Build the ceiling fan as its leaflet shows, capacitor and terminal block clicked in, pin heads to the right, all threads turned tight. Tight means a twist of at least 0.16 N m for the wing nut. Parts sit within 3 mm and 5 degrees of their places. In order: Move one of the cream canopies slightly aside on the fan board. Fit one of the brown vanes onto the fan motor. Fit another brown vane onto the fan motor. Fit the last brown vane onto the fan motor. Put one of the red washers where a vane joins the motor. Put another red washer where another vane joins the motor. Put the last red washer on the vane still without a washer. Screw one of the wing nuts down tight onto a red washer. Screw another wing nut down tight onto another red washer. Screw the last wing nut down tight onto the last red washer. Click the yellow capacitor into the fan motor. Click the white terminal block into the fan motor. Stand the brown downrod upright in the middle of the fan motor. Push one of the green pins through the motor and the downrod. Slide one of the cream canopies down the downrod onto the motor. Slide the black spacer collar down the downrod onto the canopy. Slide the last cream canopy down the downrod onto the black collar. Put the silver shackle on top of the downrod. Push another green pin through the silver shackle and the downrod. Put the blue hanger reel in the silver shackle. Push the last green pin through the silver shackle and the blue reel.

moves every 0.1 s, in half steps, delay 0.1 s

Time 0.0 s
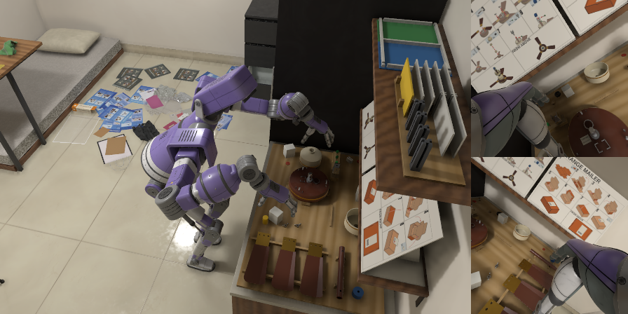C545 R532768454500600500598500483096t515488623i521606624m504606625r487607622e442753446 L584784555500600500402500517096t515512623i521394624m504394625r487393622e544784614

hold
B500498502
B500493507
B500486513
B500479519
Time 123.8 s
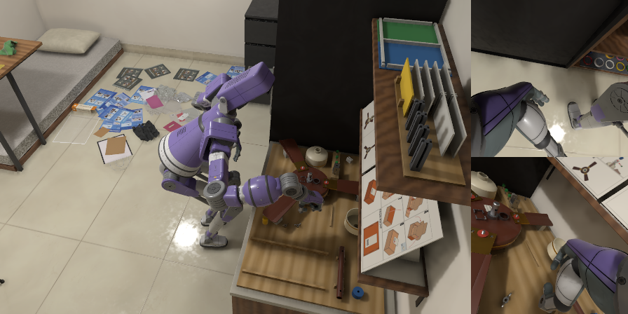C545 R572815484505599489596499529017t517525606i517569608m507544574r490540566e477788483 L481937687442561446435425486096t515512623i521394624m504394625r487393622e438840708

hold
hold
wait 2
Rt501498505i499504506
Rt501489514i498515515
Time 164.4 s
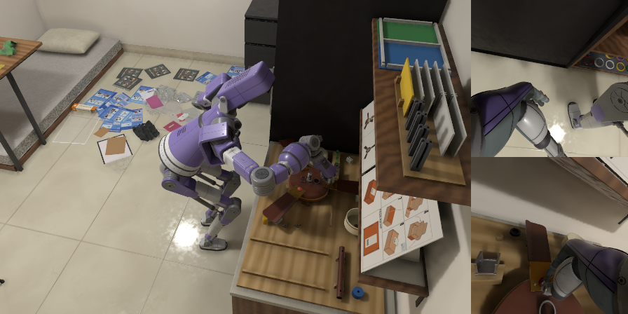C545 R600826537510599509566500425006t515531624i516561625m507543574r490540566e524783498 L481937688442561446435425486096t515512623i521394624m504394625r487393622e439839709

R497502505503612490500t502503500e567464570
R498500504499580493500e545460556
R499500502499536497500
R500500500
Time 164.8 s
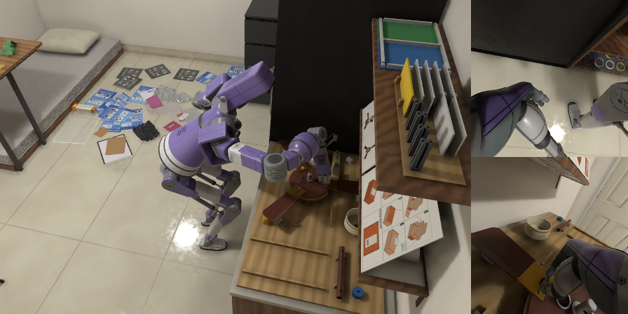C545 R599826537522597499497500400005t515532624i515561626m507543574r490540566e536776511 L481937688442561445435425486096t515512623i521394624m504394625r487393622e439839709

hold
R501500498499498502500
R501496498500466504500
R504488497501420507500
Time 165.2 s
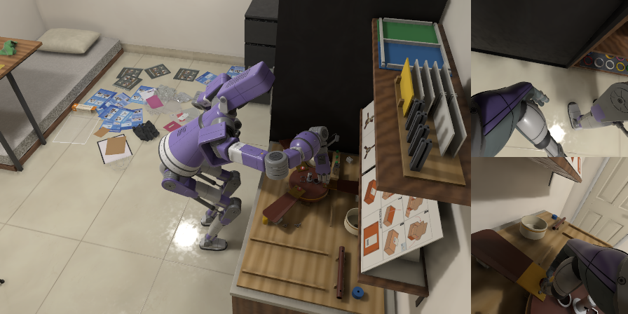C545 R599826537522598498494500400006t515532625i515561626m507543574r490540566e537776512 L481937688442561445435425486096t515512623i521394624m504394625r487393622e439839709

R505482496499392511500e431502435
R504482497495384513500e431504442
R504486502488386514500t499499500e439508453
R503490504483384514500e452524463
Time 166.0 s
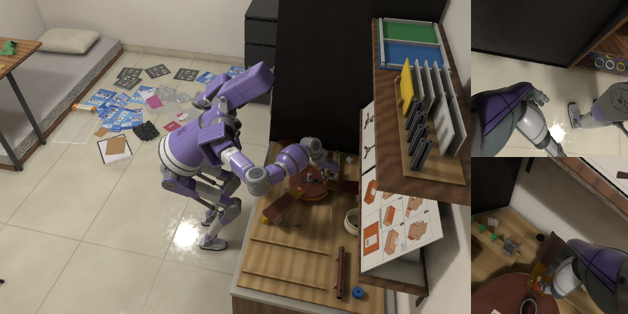C545 R600822537499600497600501493005t515533624i515561625m507543574r490540566e516781494 L481937688442561445435425486096t515512623i521394624m504394625r487393622e439839709

R496502503483390493500e482510490
R496502500489396492500
R496500498491398491500
R496500498495400493500
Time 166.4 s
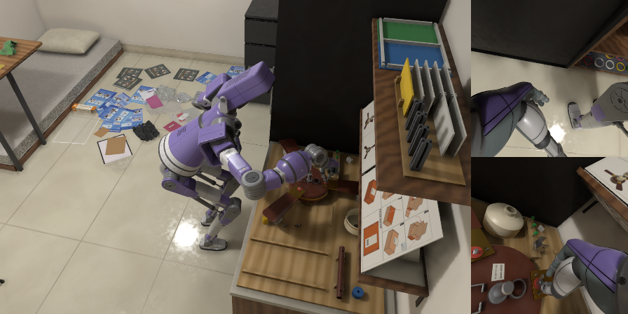C545 R600822537511599487575501566005t515533624i515561625m507543574r490540566e513783492 L481937688442561445435425486096t515512623i521394624m504394625r487393622e439839709

R499500497497398494500
R499500497500394500500
R499504497501394503500
R500518500502430501500
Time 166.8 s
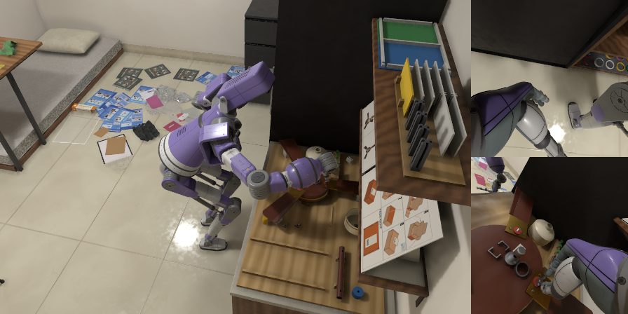C545 R599822537521598497510501600005t515533624i515561625m507543574r490540566e521786496 L481937688442561446435425486096t515512623i521394624m504394625r487393622e439839709

R500530500500482500500
R500522500498544499500
R499510502496590498500
R498500504498606499500
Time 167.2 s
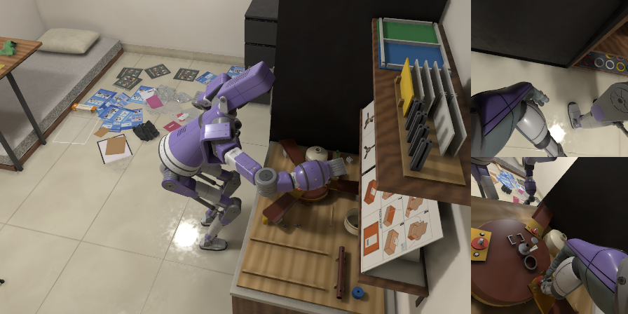C545 R600826537521598502492500600005t515533624i515561625m507543574r490540566e525788498 L481937688442561445435425486096t515512623i521394624m504394625r487393622e439839709

R502498505502606501500e446488470
R504500505504600505500
R504500502508600507500
R504500500512602507500
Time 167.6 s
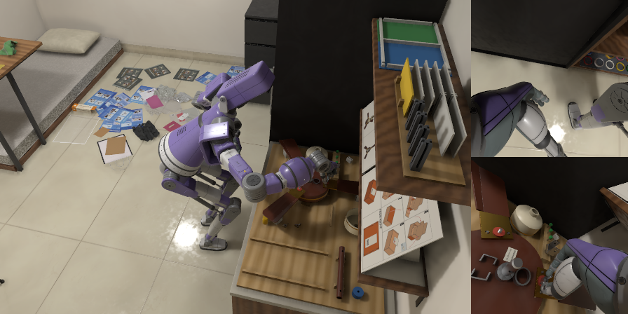C545 R600826537514598487564501577006t514532624i515561626m507543574r490540566e514787492 L481937688442561445435425486096t515512623i521394624m504394625r487393622e439839709

R505498498517606507500e511486506 Le499500502
R504498497520610504500
R503498495525614500500
R500500496525616495500e529490518
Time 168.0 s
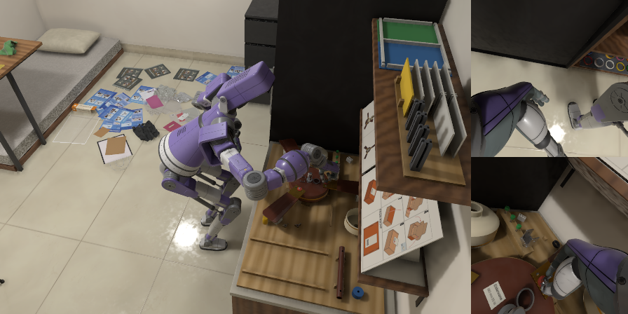C545 R600826537500600493599501510006t514532624i516561626m507543574r490540566e515784493 L481937688442561445435425486096t515512623i521394624m504394625r487393622e439839709

R497500496524618490500t502502500
R497500496518614487500
R496502498515614485500e556480544
R497502501508616486500
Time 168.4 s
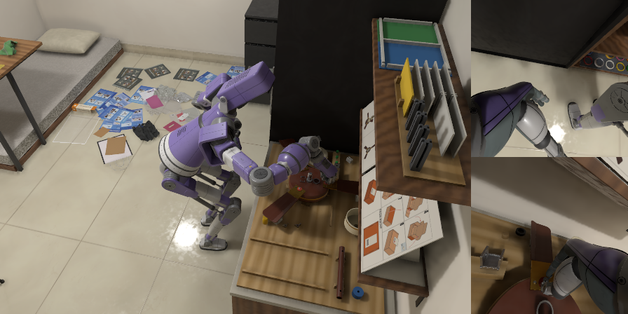C545 R600826537508599509573500432006t515532625i516561626m507543574r490540566e523783497 L481937688442561445435425486096t515512623i521394624m504394625r487393622e439839709

R498500504504618489500e572476569
R499502506500598491500t502503499e558466566
R498500504498556495500
R500500500500518500500
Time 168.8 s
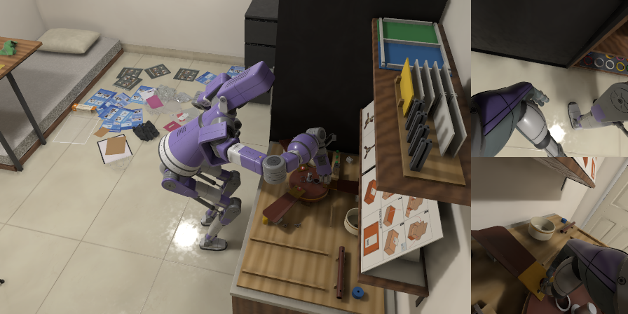C545 R600826537522598500501500400006t514532625i515561625m507543574r490540566e536777510 L481937688442561445435425486096t515512623i521394624m504394625r487393622e439839709

hold
hold
hold
R502492496501452503500t503503500
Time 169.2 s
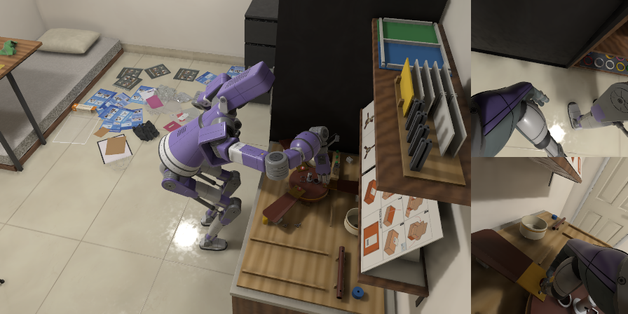C545 R599826537522598498493500400005t514532624i515561625m507543574r490540566e537776512 L481937688442561445435425486096t515512623i521394624m504394625r487393622e439839709

R502484496501404507500e436496438
R502480496497388510500e428500436
R504482500492384514500t501501500e432506445
R505488503487384516500t499498500e443510458
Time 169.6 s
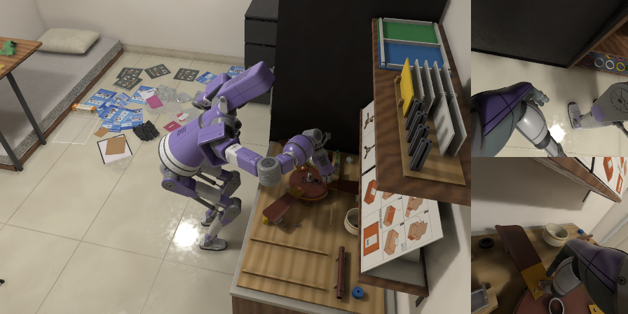C545 R600824537515599508546500411003t517534624i515561625m507543574r490540566e527776502 L481937688442561445435425486096t515512623i521394624m504394625r487393622e439839709

R503492504483384514500t498498500e449516463
R501496503479384509500e459518471
R501498503477386504500
R500502504478386499500
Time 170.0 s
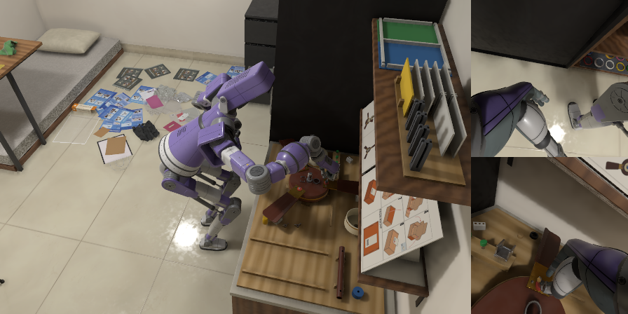C545 R600822537500600501597500476004t515533624i515561625m507543574r490540566e517779495 L481937688442561445435425486096t515512623i521394624m504394625r487393622e439839709

R498502504480390496500
R496500503483396493500e488510493
R495500502487400491500
R496500498491400491500
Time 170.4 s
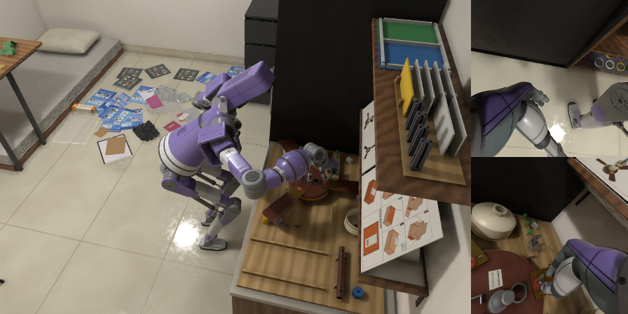C545 R600822537508599487583501555005t515533624i515561625m507543574r490540566e513782492 L481937688442561445435425486096t515512623i521394624m504394625r487393622e439839709

R497500496495396493500e528528511 Le502500501
R499502497499394497500 Le498504495
R500504496502390501500
R501506498502408501500
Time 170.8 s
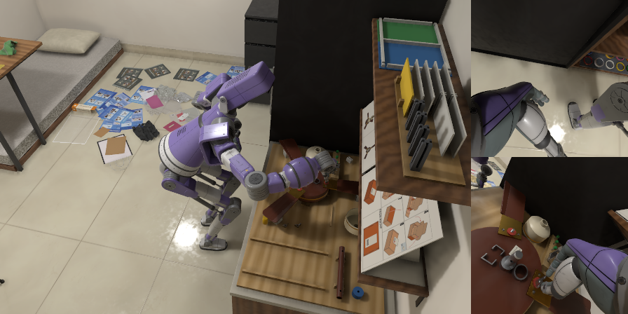C545 R599822537521598495522500598005t515533624i515561625m507543574r490540566e519786494 L481937688442561446435425486096t515512623i521394624m504394625r487393622e438840708

R500522500500450500500
R499528502497508501500
R499520502498564499500
R499504502498596499500
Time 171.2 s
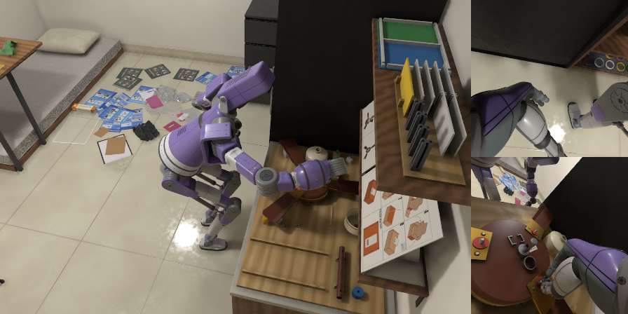C545 R600826537521598503486500599005t515533624i515561625m507543574r490540566e526789499 L481937688442561445435425486096t515512623i521394624m504394625r487393622e438840708

R500500504500604500500e434490462
R503500504503604504500
R504498502506602506500t501500500
R504498500510600507500
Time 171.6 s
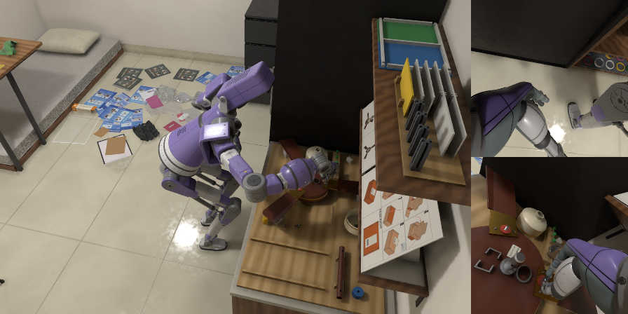C545 R599826537516598488556501583006t514532624i515562626m507543574r490540566e514787492 L481937688442561445435425486096t515512623i521394624m504394625r487393622e438840708

R504498500514604508500
R505500498519606506500e515486506
R504500497521608503500t502501500
R500500496523612499500
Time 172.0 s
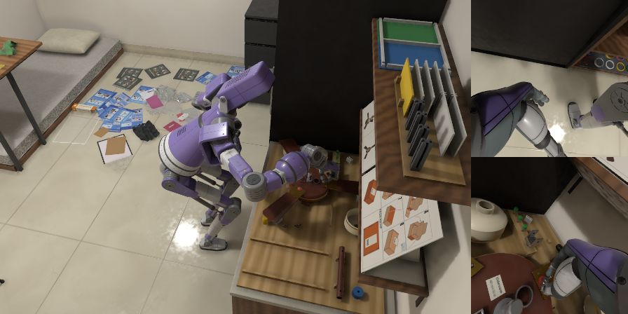C545 R600826537502600492598500522006t514531625i516561626m507543574r490540566e514785492 L481937688442561446435425486096t515512623i521394624m504394625r487393622e438840708

R498500495523612495500e529490518 Le499500502
R497500496522612489500t502502500
R496500498518612487500e547486535
R497500501512610486500e556478544
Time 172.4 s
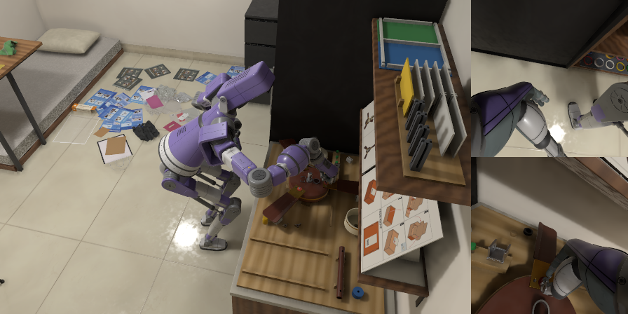C545 R600826537505600507582500443006t515532625i516561626m507543574r490540566e521784496 L481937688442561446435425486096t515512623i521394624m504394625r487393622e438840708

R496500503508610486500
R498502504504612489500t502503499e567476566
R500502504500612496500t502503499e565450581
R500500504498608499500e560438592
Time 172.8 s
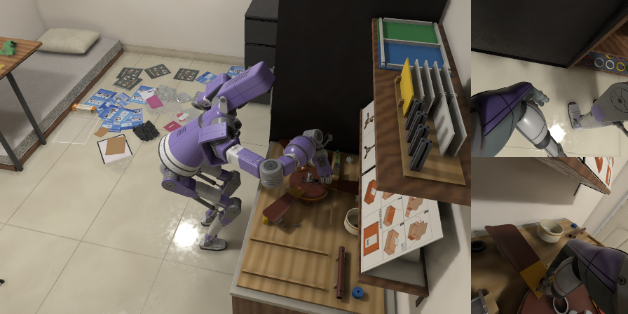C545 R599826537521598504515501401006t515532625i515561626m507543574r490540566e533779507 L481937688442561446435425486096t515512623i521394624m504394625r487393622e438840708

R501498503500570500500
hold
hold
R500500500500500500500t502503499
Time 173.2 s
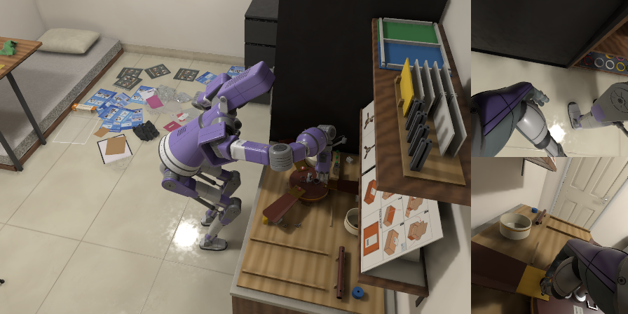C545 R599826537521598492463500407005t515532624i515561626m507543574r490540566e541772519 L481937688442561445435425486096t515512623i521394624m504394625r487393622e438840708

hold
R500500500500496500500
R499494497500458500500e474486472
R501488494499414502500
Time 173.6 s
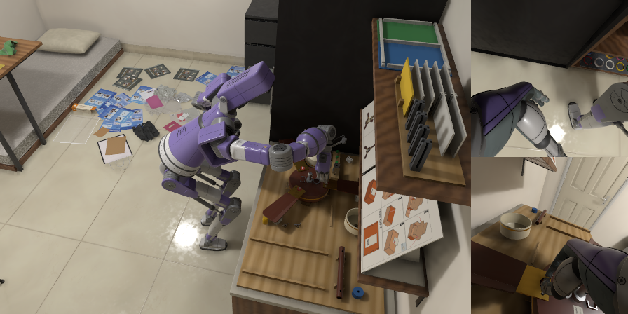C545 R599826537521598492465500406005t515533624i515561626m507543574r490540566e541772519 L481937688442561445435425486096t515512623i521394624m504394625r487393622e438840708

R500484496500390504500t502502500
R501484498500384509500t501501500
R503486499495384513500t499499501e433538430
R504490500490384515500t499498501
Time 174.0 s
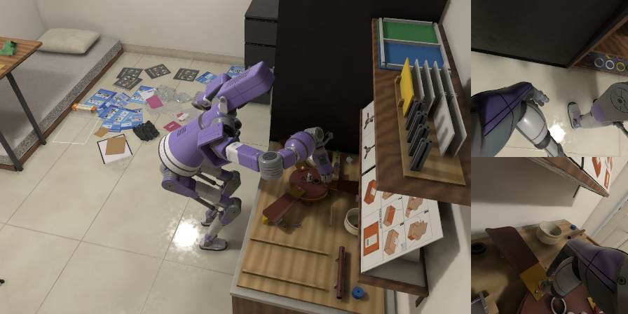C545 R600823537517598507535500406003t517535624i515561625m507543574r490540566e528771505 L481937688442561445435425486096t515512623i521394624m504394625r487393622e438840708

R504496500483386514500
R504498502480386512500t499499500e463530471
R503500504476384510500
R500502504475384505500
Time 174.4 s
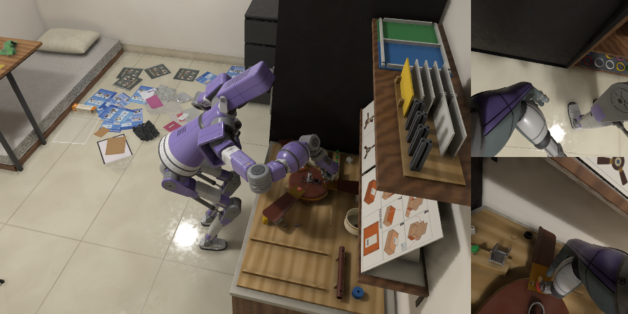C545 R600822537502600502594499465005t516533625i515561625m507543574r490540566e518779495 L481937688442561445435425486096t515512623i521394624m504394625r487393622e438840708

R498502504479390497500
R496502503482394495500
R497502501486398492500e489508494
R496500500490400493500
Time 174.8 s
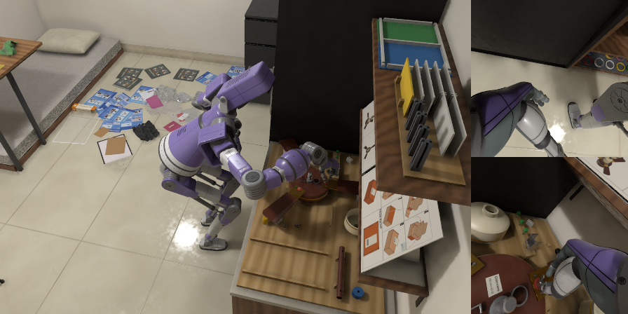C545 R600822537506599487589500546005t515532624i515561625m507543574r490540566e513783492 L481937688442561445435425486096t515512623i521394624m504394625r487393622e438840708

R496500498493400492500
R497502496497396494500
R499506497499406497500
R500520500501444498500
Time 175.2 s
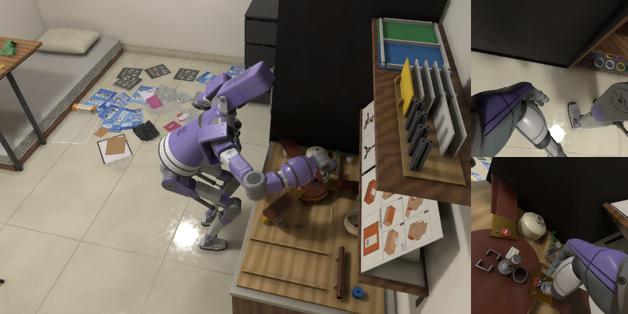C545 R599822537520598492534500594005t515532624i515561625m507543574r490540566e516785493 L481937688442561446435425486096t515512623i521394624m504394625r487393622e438840708

R500528500
R498518499
R500506500
hold
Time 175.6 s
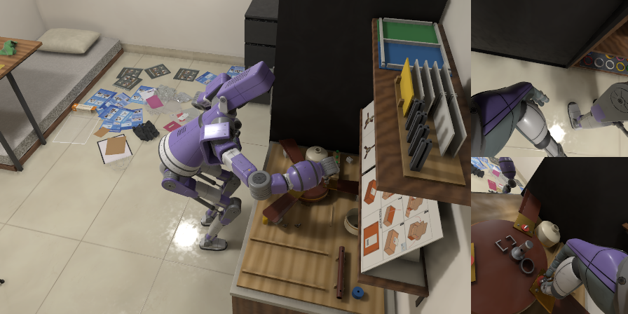C545 R599826537523597498510499600005t515532624i515561625m507543574r490540566e520787495 L481937688442561446435425486096t515512623i521394624m504394625r487393622e438840708

hold
R499502502499544502500
R501502503498586504500
R501498503501600503500
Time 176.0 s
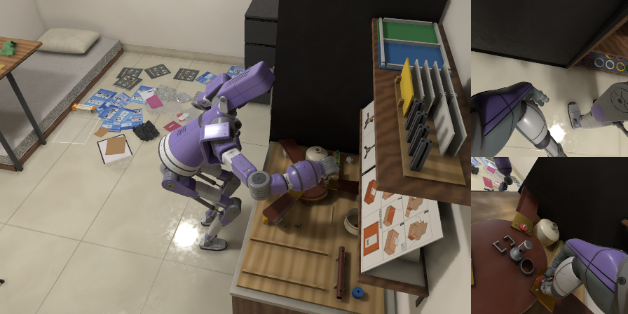C545 R600827537521598495522500598005t515532624i515561625m507543574r490540566e518787494 L481937688442560445435425486096t515512623i521394624m504394625r487393622e438840708

R504498502504602505500
R504498500511602506500
R504498500517604507500
R504498497519604506500t502501500e513488509
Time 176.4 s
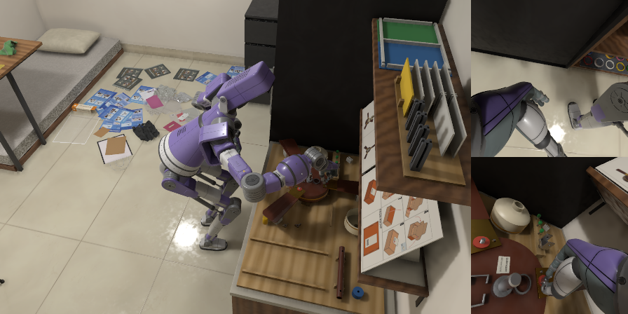C545 R599827537509599486583501556006t514532625i516561626m507543574r490540566e513786491 L481937688442561445435425486096t515512623i521394624m504394625r487393622e438840708

R504500497521602503500
R502500496517584498500
R500500496514566499500
R499500497513554498500t502502499e513492509
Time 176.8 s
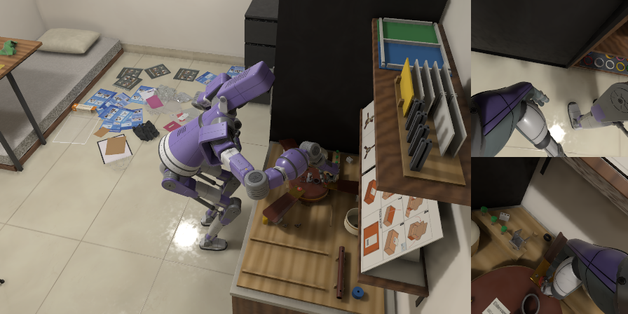C545 R600827537500600497599500489006t514531625i516561626m507543574r490540566e516785493 L481937688442561446435425486096t515512623i521394624m504394625r487393622e438840708

R499500497511552497500
R499500497510552494500
R498500499508550493500
R498500499507550495500t502503500e521492516
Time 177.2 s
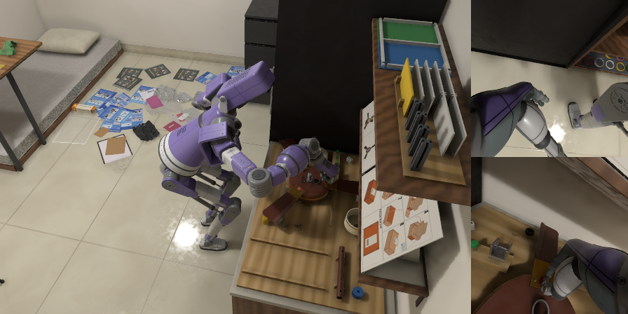C545 R600826537504600506587500451006t514531624i516561626m507543574r490540566e520783495 L481937688442561445435425486096t515512623i521394624m504394625r487393622e438840708

R498500499507550495500t503503500
R498500499506552494500
R498500499504552493500
R497500501504550493500t504504499
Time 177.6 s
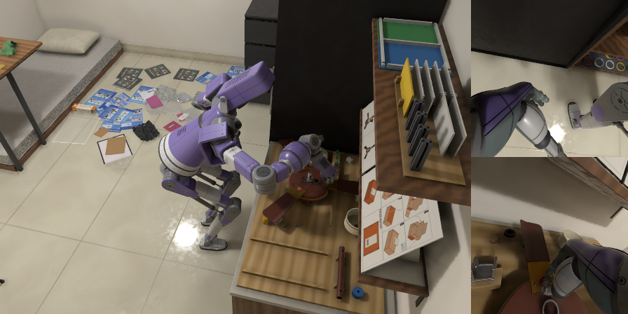C545 R600826537511599508563500423006t514531625i516561626m507543574r490540566e525782499 L481937688442561445435425486096t515512623i521394624m504394625r487393622e438840708

R497500501504550493500i499500499e527494526
R497500501503550495500
R497500501500552496500t505504499
R499500502500552496500t504504499i499500500e531482535 Le500500500
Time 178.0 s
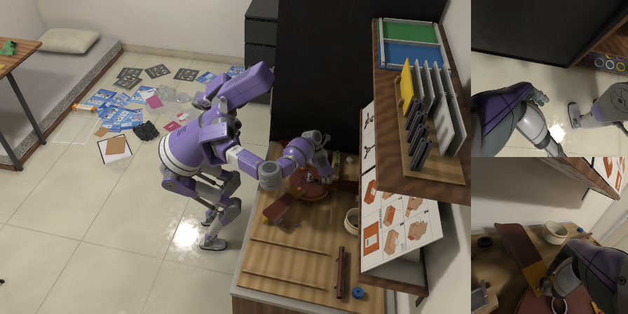C545 R599826537519598506531500405006t513531624i516562625m507543574r490540566e531782504 L481937688442561445435425486096t515512623i521394624m504394625r487393622e438840708

R499500502500550496500t503509498i500494499m500500499r500500499e527470535
R497500501499538497500t504516496i502487496m500500497r500500497e520474529
R497500501500526500500t505522493i503481493
R497500501500520500500t506517494i502484494m500500497r500500497e511486517
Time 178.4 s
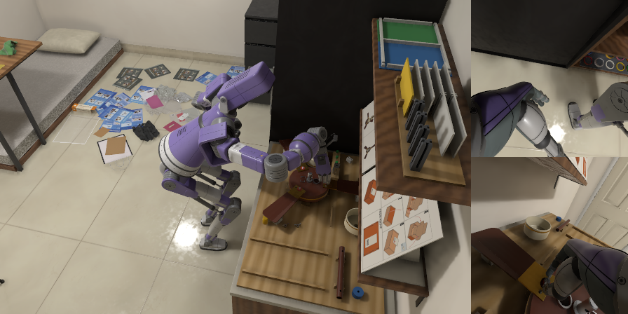C545 R600827537522597498497499400004t511533624i516561625m507543573r490540565e536777511 L481937688442561445435425486096t515512623i521394624m504394625r487393622e438840708

R497500501500518500500t506509498i500491497m500500497r500500497
R498500504500516500500t506503500i500494498m500500497e511488517
R496500503500516500500t507500501i500497499m500500497r500500497
R495500504500518500500t507498501i499498499m500500497e509488516
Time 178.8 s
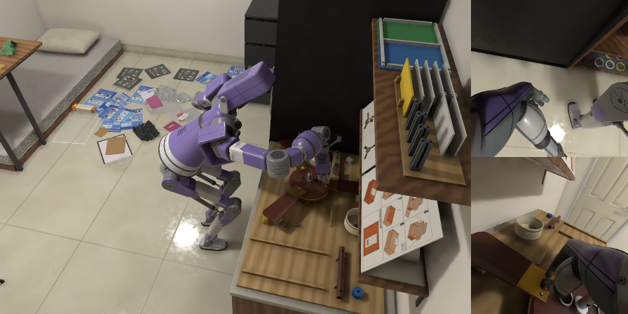C545 R600826537522597496484499401000t508541622i517558625m507544569r490540561e538775514 L481937688442561446435425486096t515512623i521394624m504394625r487393622e438840708

R497500505501518503500t507497502i499499500r500501498
R497500505502516501500t507496502i499500500r500502500e509490516
R497502505500516500500m500500502r500501501
R497502505500518500500t507495502i499500500r500500502e508488518
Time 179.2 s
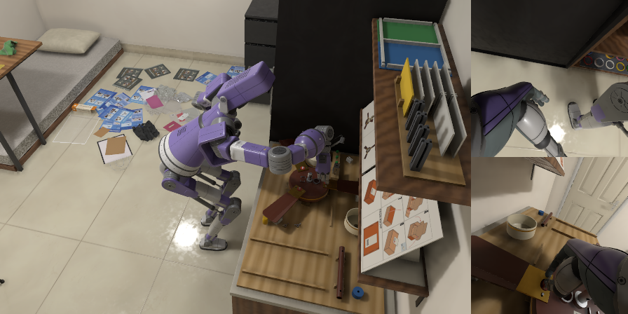C545 R600826537521597493471499404000t508541622i517559625m507544566r490541559e540773517 L481937688442561446435425486096t515512623i521394624m504394625r487393622e438840708

R497502505501518503500m500500503r500499503
R500500500500498500500t507494502i498501500m500500503
Rr500500502
R499500502
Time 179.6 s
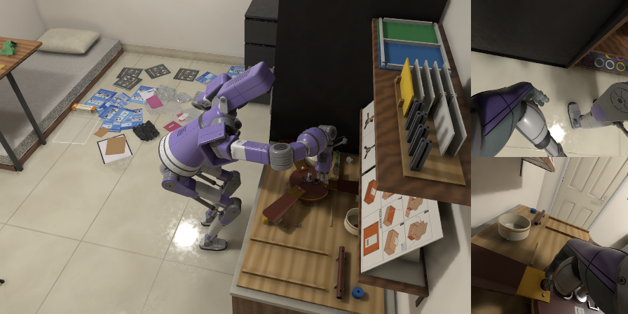C545 R600826536520597491464499407000t508541622i517559625m507543569r490541562e541771520 L481937688442561445435425486096t515512623i521394624m504394625r487393622e438840708

Rt507494502i499501500
Rt507497502i499500500
R499500502500498500500m500500501r500500501
R498496504502466501500t507496502
R498492504504422502500
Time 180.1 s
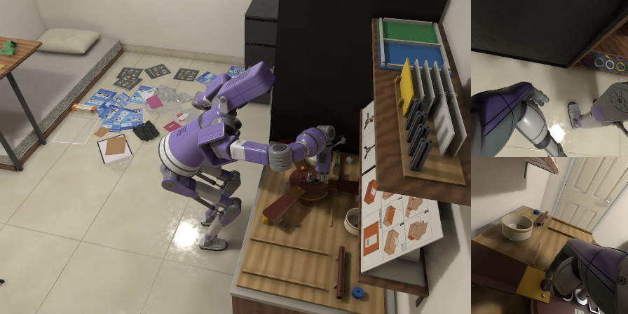C545 R600826536521597491467499406000t508540622i517558625m507543571r490541563e541771519 L481937688442561446435425486096t515512623i521394624m504394625r487393622e438840708

R499486502503400504500t506494502i499501500
R501484503501394507500t504494502
R504484502496392511500
R504486500491396513500t500497500i500502500m499500502r500499503e445538445
